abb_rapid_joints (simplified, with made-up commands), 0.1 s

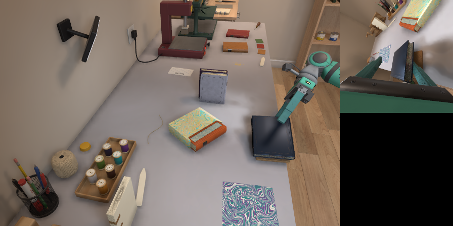R joints 65 56 -72 80 -66 100 -16, 585 -74 89, -19 85 -50, 45 -38 -81, 104. Camera 214 560 658, 68 -38 -62, -51 -86 -4
MoveAbsJ [64.8,56.1,-71.7,80.0,-66.0,99.9,-15.8], v10, fine, tool0;
g_MoveTo 104.0;

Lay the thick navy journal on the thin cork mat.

MoveAbsJ [64.8,56.1,-71.7,80.1,-66.0,99.9,-15.7], v10, fine, tool0;
g_MoveTo 128.0;
